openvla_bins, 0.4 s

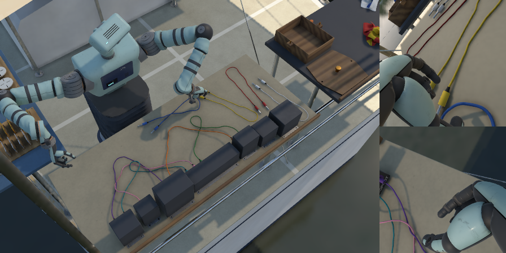R -528 155 1595, 88 29 37, -41 86 31, 18, tips 13 18 105, 13 61 105, 5 37 62. L 54 -150 1962, 3 54 84, -80 52 -30, 37, tips 13 -5 94, 13 -73 95, 5 -37 62. Base. Camera 1628, -3 -54 -84

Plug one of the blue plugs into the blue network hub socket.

128 128 128 128 128 128 58 128 128 128 128 128 128 128 128 128 126 105 92 128 128 128 115 128 128 128 128 128 128 128 128 128 128 128 128
